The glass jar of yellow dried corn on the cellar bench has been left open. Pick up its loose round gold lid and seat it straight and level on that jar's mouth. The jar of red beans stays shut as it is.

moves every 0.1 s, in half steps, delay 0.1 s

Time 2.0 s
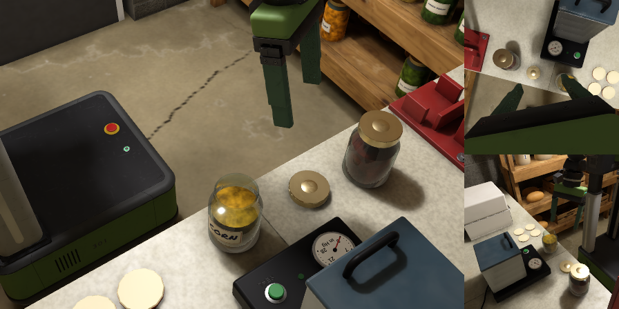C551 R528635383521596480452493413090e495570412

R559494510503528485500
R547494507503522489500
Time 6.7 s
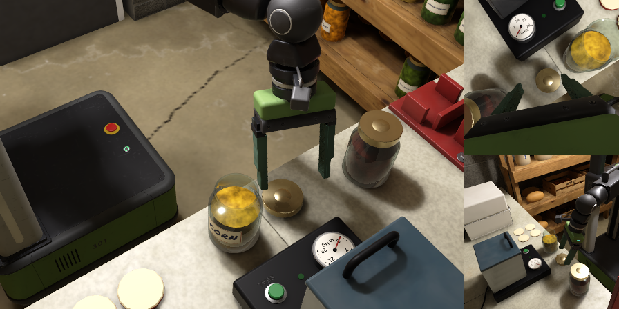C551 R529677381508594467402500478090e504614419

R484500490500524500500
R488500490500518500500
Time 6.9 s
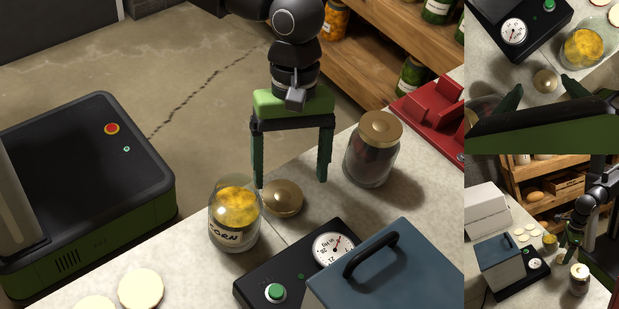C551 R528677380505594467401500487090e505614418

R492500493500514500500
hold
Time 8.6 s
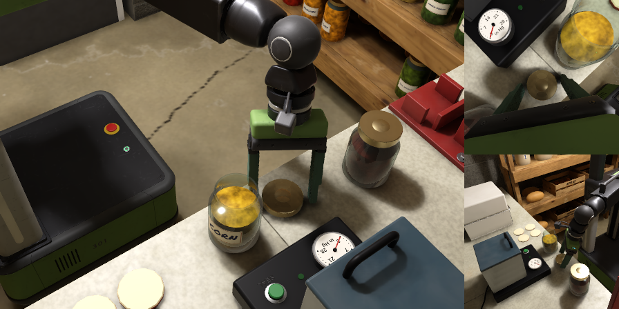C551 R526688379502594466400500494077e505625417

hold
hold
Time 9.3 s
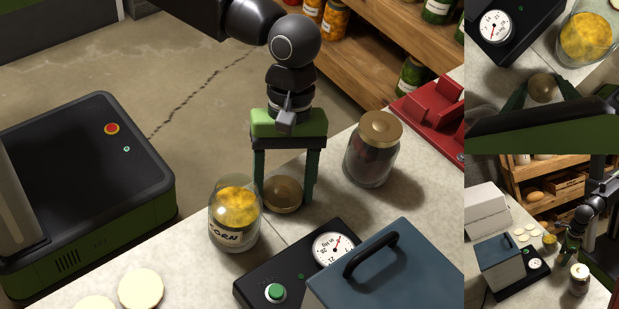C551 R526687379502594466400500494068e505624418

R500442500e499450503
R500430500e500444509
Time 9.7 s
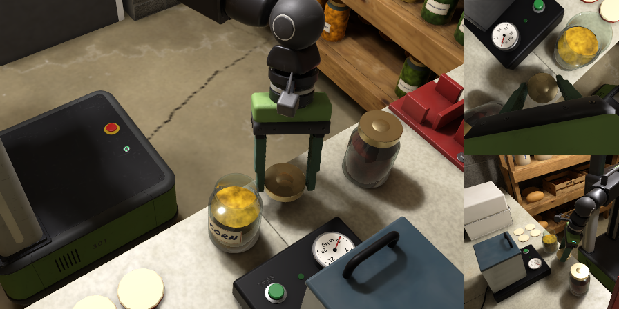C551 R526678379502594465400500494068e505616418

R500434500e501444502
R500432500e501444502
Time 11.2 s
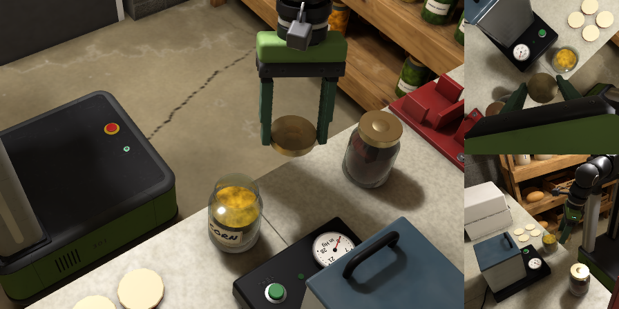C551 R526651379502594466400500494068e505588418

R469498471500470500500
R461498464500462500500
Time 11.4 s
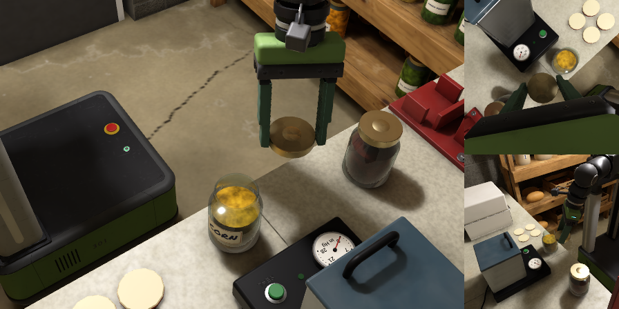C551 R525651378503594466400500490068e504588417

R456498458500458500500
R456500458500456500500
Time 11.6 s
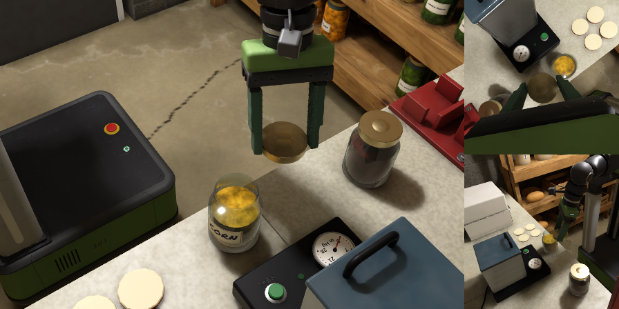C551 R522651375507594467402500480068e499588414

R456500458500456500500
R457500459500456500500
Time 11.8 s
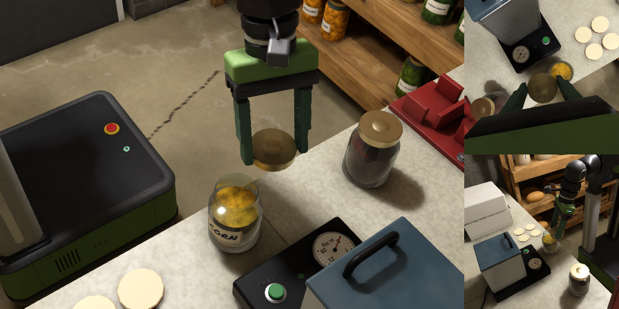C551 R518651372511594468406500467068e493588410

R458500463498460501500
R463500467498466501500
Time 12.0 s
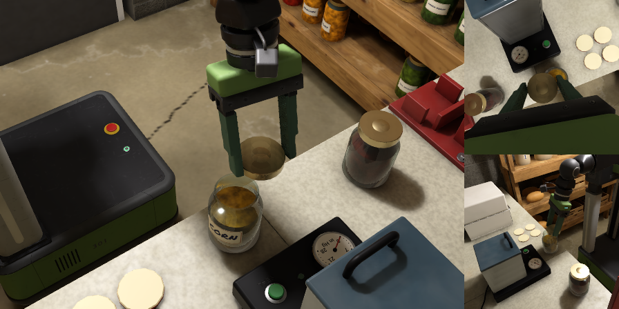C551 R514651368515594470411500455068e487588406

R472500476498474501500
R479500481500480500500
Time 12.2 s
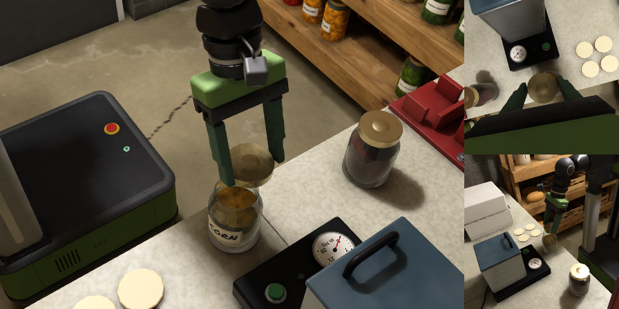C551 R511651365518594472416500445068e482588403

R488500490500488500500
R495500494
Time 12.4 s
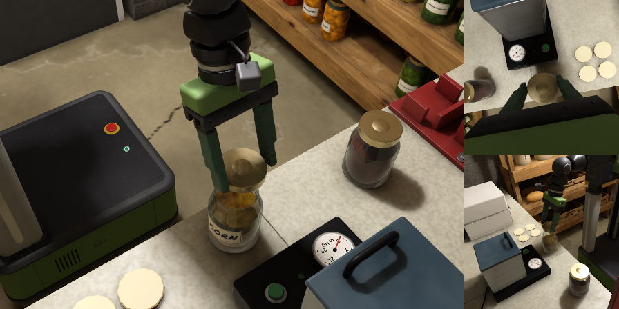C551 R509651363520594473420500440068e480588401

hold
hold
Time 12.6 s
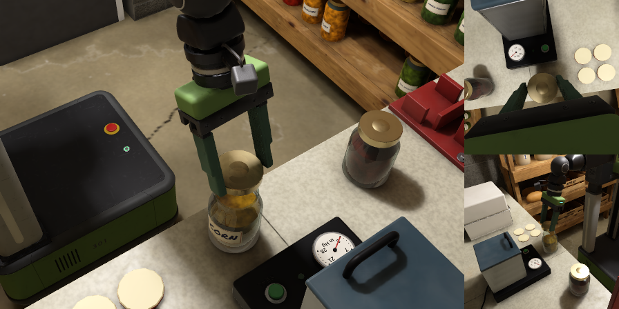C551 R508651363521594474422500438068e478588400

hold
R501502502
R501510502e498512501
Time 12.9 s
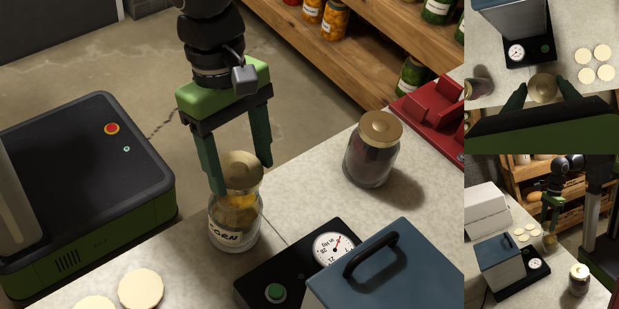C551 R508651362521594473422500438068e479588400

R500528500e498528501
R500544500e499544498
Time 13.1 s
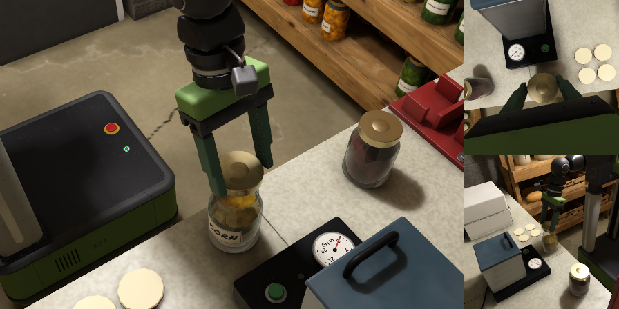C551 R508652363521594473422500438068e479588400

R500556500e501554497
R500552500e500554500
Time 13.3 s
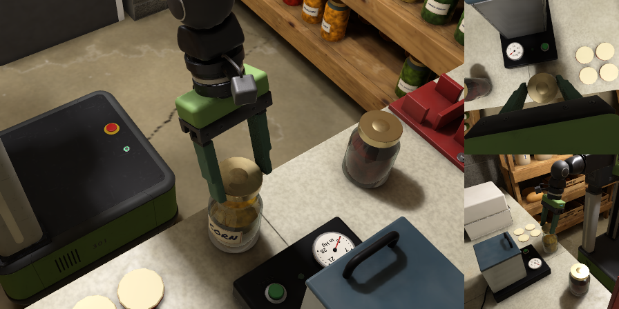C551 R508656362521594473422500438068e478591400

R500540500e500540500
hold
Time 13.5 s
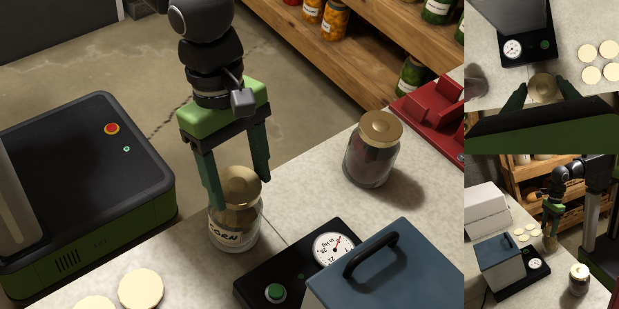C551 R508660362521594473422500438068e478596400

hold
hold
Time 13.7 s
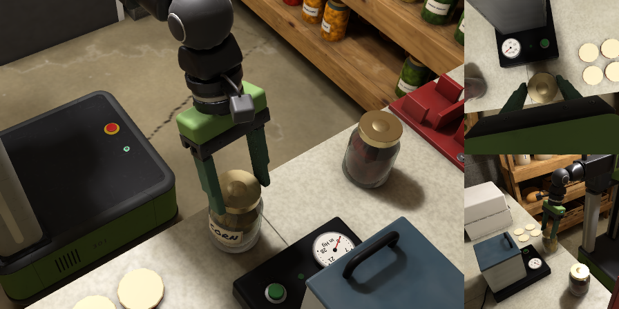C551 R508662363521594473422500438068e478599400

R500500500500500500512
hold
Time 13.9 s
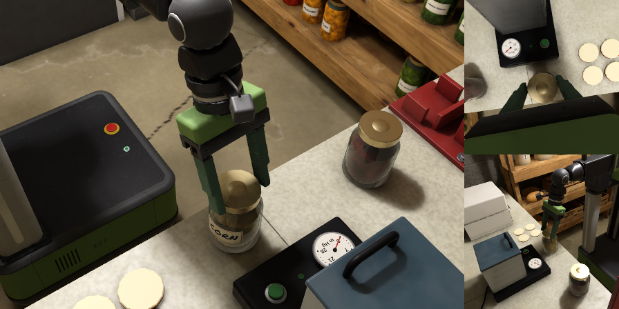C551 R508662362521594473422500438068e478599400

hold
R501500502
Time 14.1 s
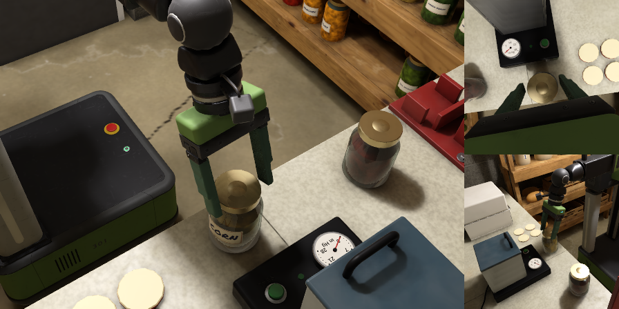C551 R508662362521594473422500438080e478599400

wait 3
R500498500
R500486500e501486497
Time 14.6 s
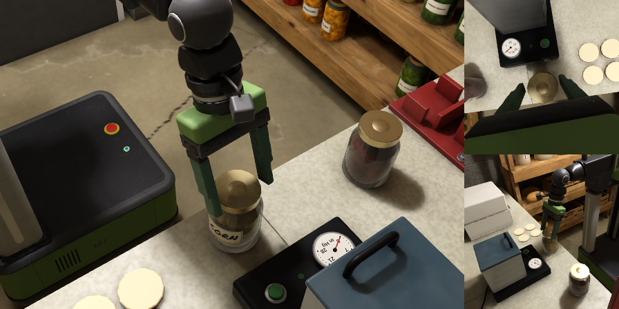C551 R508662363521594473422500438080e478599400

R500470500e501470497
R500456500e501456497
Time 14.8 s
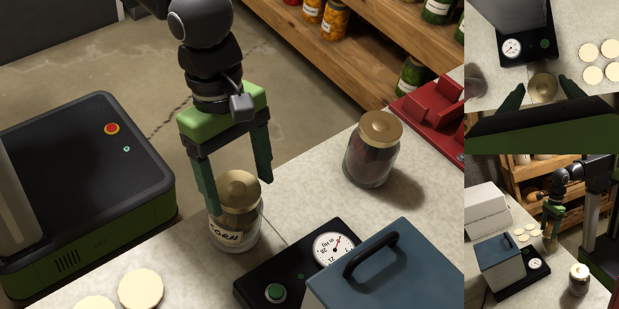C551 R508661363521594473422500438080e478598400

R500458500e501458497
R500472500e501472497
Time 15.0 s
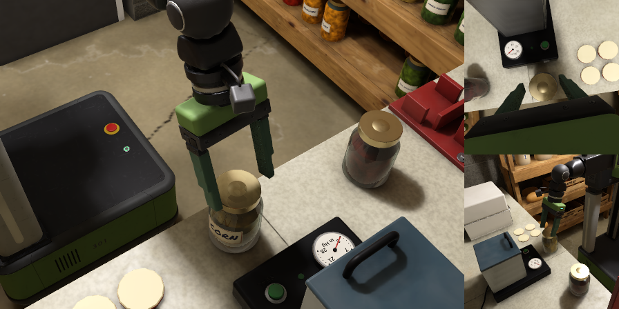C551 R508657363521594473422500438080e478595400

hold
hold
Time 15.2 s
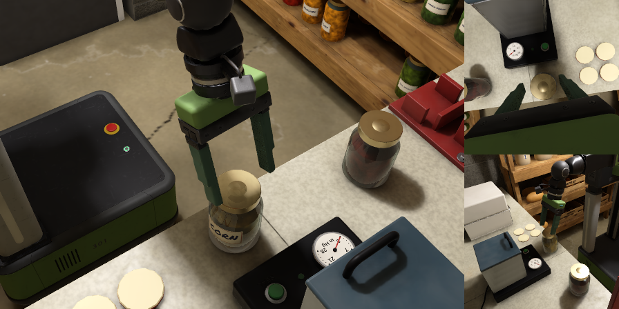C551 R508655363521594473422500438080e478592400

hold
R501504502503492505460
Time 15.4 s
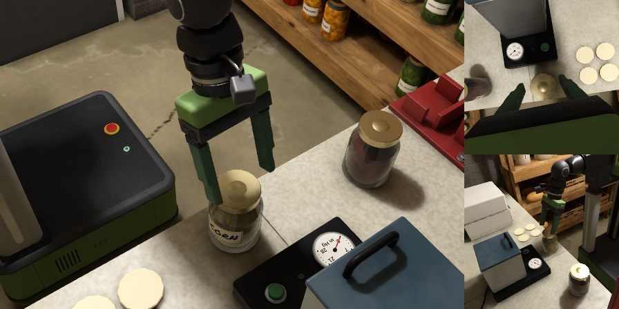C551 R508655363521594473422500438080e478591400

R499508503506482511500
R499512503508472516500
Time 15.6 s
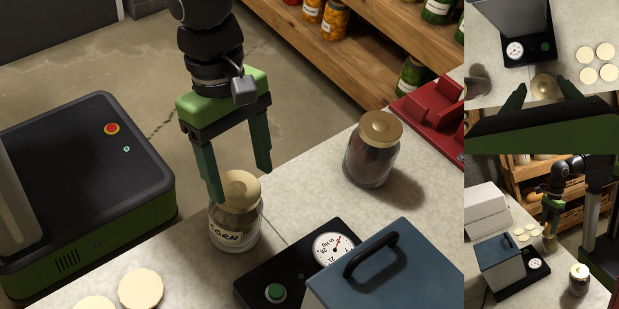C551 R508655363520594474423499436065e478592400

R497512504510468520500
R497512504511464521500
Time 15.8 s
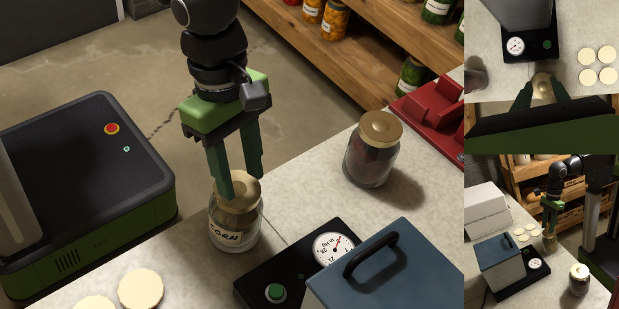C551 R508656363518596478429497430040e480592398

R498510505511464521500
R498510505513462520500
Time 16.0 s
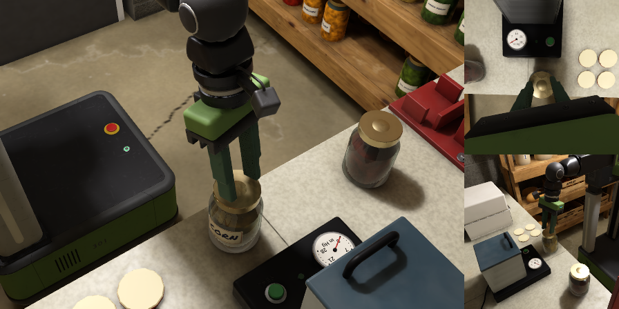C551 R508657363514598483437496422040e482592395

R498508505514462518500
R497506504514462518500
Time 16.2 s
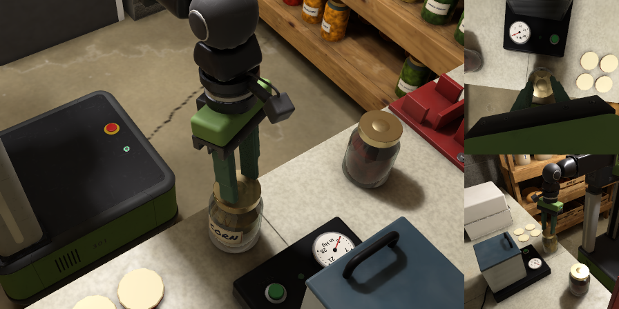C551 R507658364509599488447495416040e485592392

R497504504515464515500
R497502504514468513500
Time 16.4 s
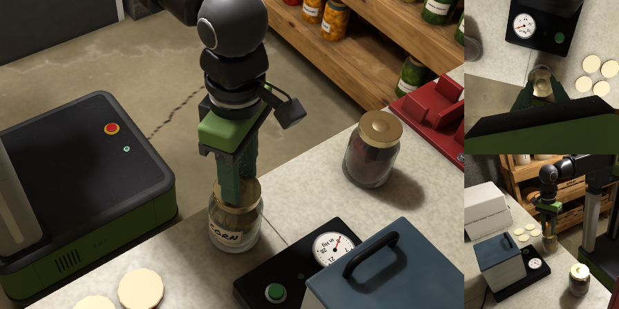C551 R507658364506600493457496410040e487592389

R497502504512474510500
R499500503508484507500
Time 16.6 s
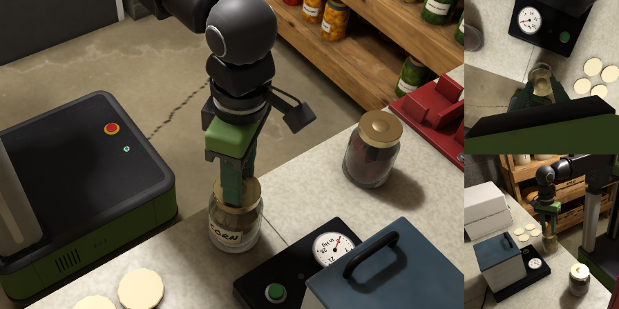C551 R507659364502600498466499406040e489592386

hold
R500500500501498502500
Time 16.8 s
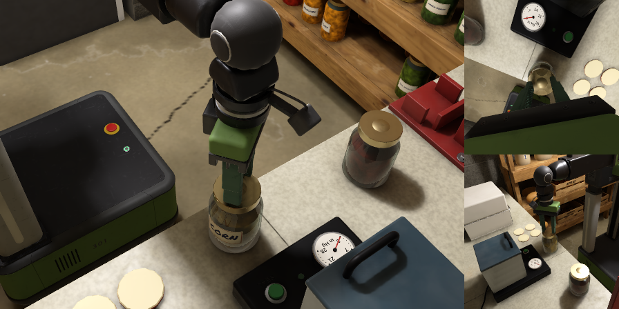C551 R507659364500600500470500405040e491592384

R500500500
hold
hold
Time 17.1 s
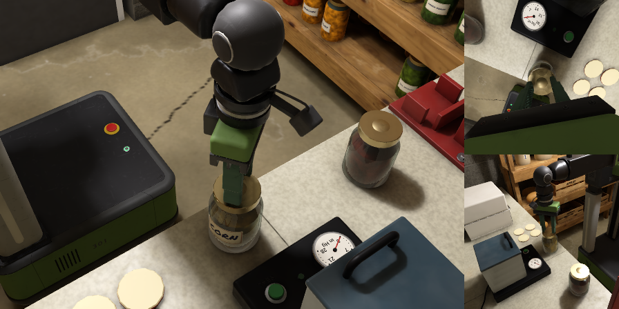C551 R507659364500600500471500404040e491592384

R500504500
R500508500
R500510500
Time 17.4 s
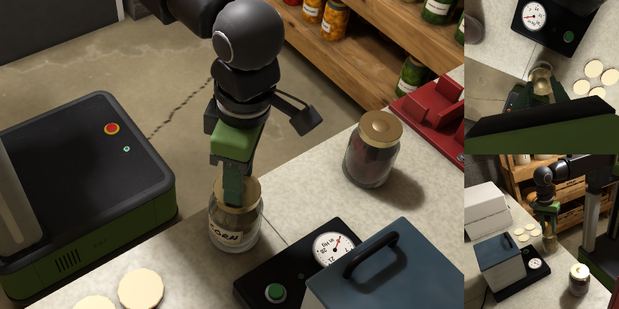C551 R507659364500600500471500404040e491592384

hold
hold
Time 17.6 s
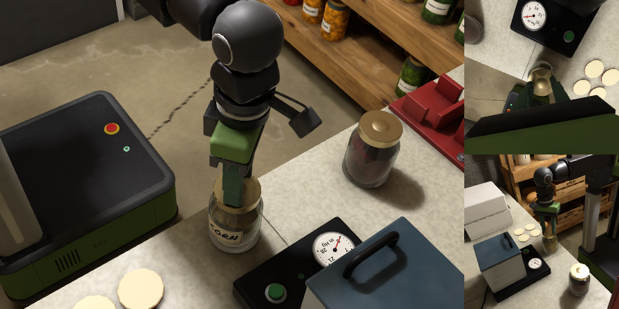C551 R507660364500600500471500404040e491593384

hold
hold
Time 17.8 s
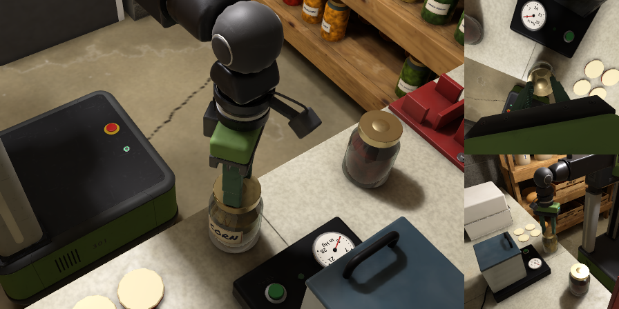C551 R507660364500600500471500404040e491593384

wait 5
R500502500500532500500
R500502500500566500500
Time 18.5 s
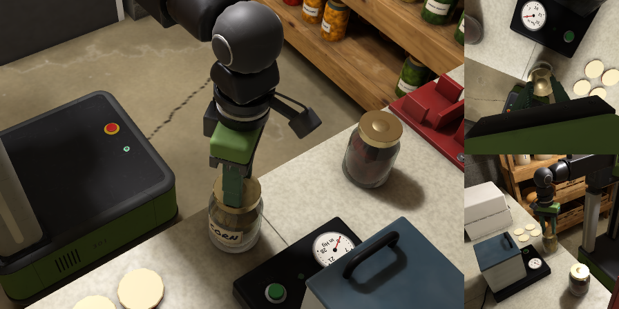C551 R507660364500600500470500405040e491593384

R500502500500602500500
R500502500500624500500
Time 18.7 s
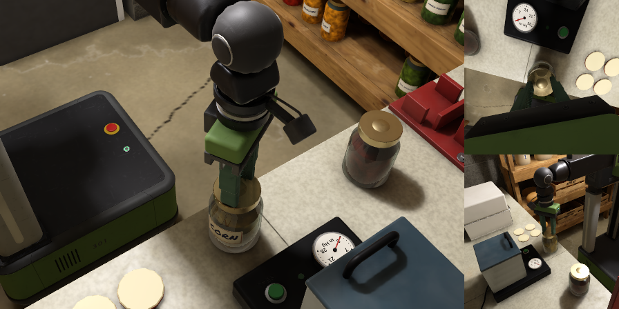C551 R507660364500600500451500413040e491593384

R501502502500636500500
R501502502500640500500
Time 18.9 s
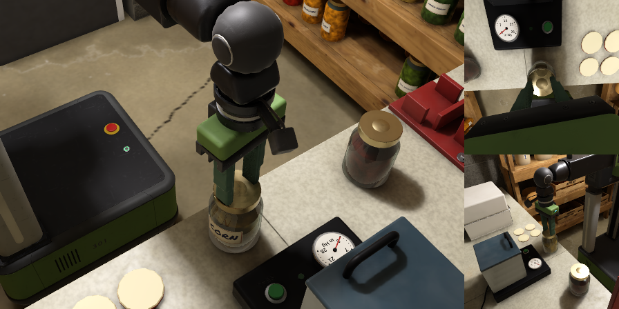C551 R507660364500600500422500437040e491593384

R501502502500640500500
R501502502502640499500
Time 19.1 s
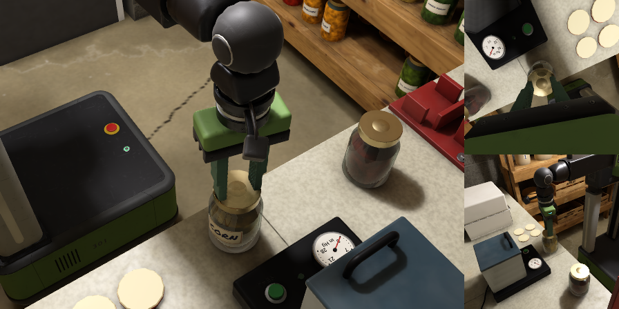C551 R507660364500600500404500473040e491593384

R501502502502640499500
R501502502500638500500
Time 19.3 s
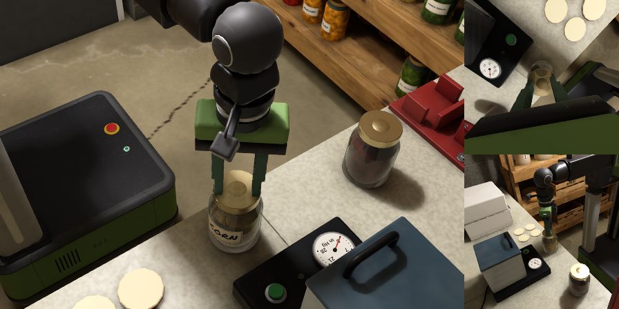C551 R507660364500600500401500514040e491593384

R501500502500622500500
R501500502500600500500
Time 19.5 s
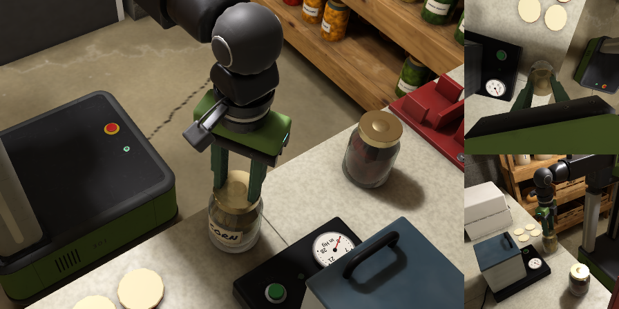C551 R507660364500600500414500552040e491593384

R501500502500564500500
hold
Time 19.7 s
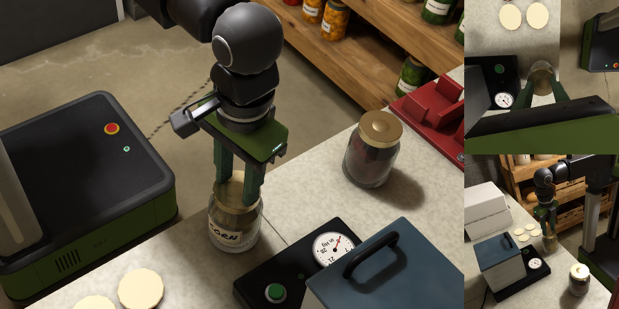C551 R507660364500600500432500573040e491593384

hold
hold
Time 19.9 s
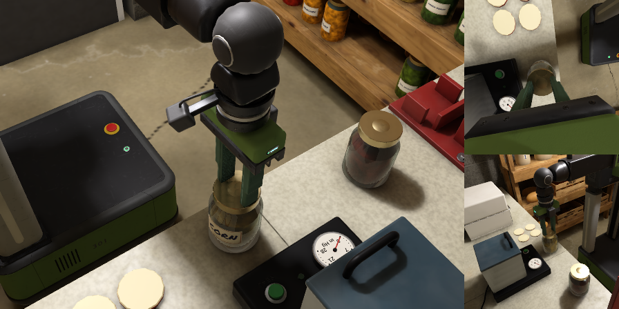C551 R507660364500600500438500579040e491593384

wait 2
R500502500
R500504500
hold
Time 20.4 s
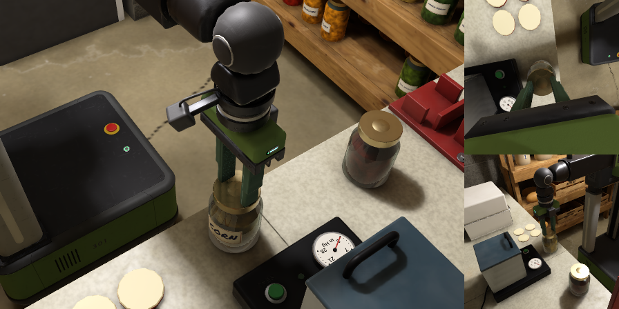C551 R507660364500600500438500579040e491593384

hold
hold
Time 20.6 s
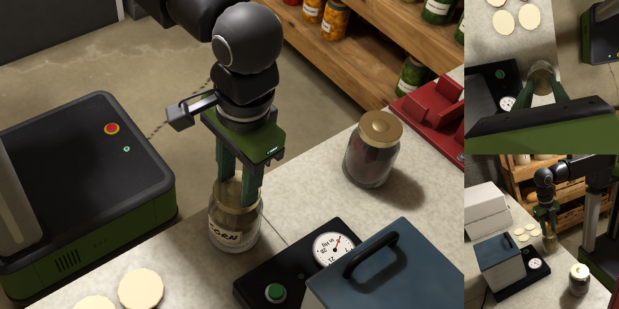C551 R507660364500600500438500579040e491593384

R500504500500528500500
R500504500500556500500
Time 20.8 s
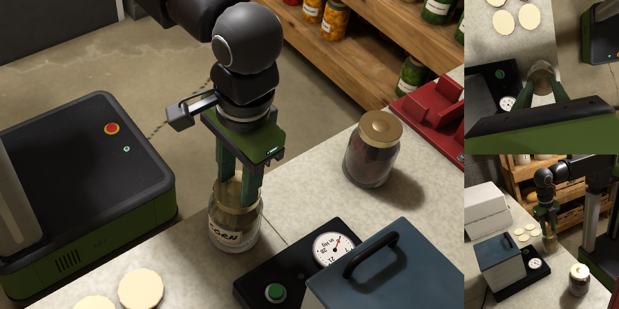C551 R507660364500600500438500579040e491593384

R500504500500576500500
R501504502500574500500
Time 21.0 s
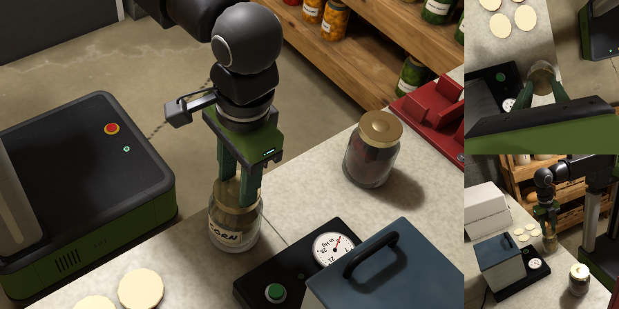C551 R507660364500600500449500586040e491593384

R501502502500552500500
hold
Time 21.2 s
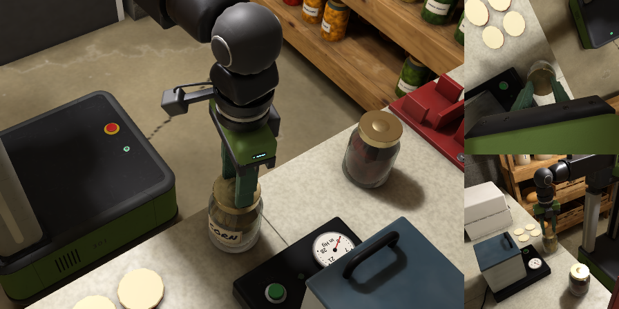C551 R507660364500600500470500595040e491593384

hold
hold
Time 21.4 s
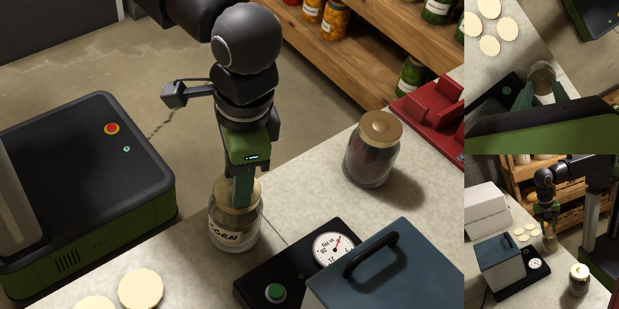C551 R507660364500600500480500598040e491593384

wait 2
R501504502
hold
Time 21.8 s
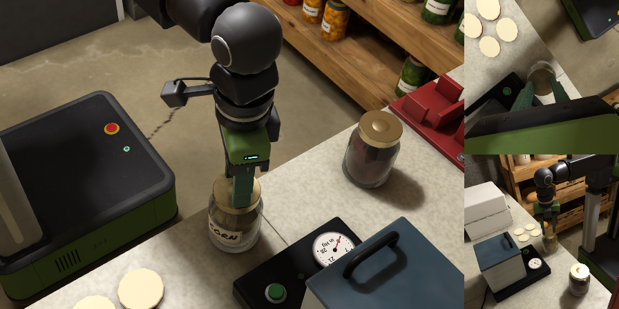C551 R507660364500600500481500598040e491593384

hold
hold
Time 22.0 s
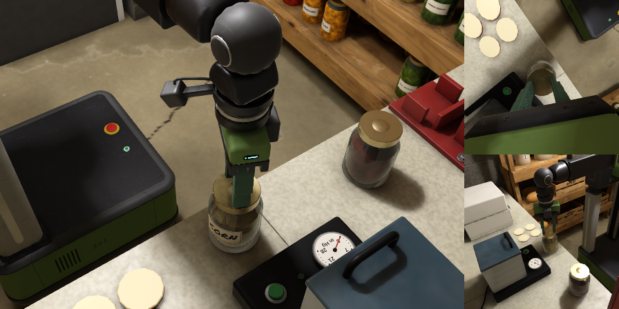C551 R507660364500600500481500598040e491594384

R501504502501522502500
R501504502501542502500
